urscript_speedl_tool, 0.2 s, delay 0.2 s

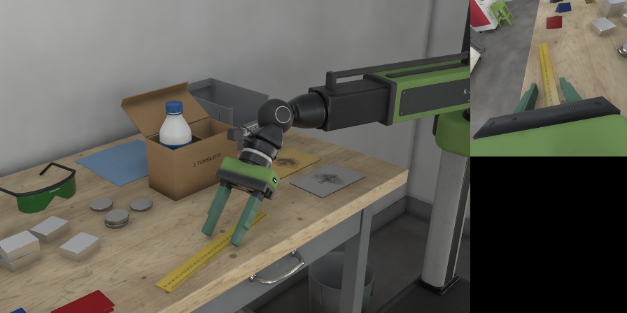R -25 572 917, -41 69 -59, -82 0 57, 54. Camera 593, 0 41 91, 100 0 0

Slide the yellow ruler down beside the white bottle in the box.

speedl(in_tool([-0.006, 0.004, 0.009, 0.00, 0.00, 0.00]), a=5)
rq_move(131)
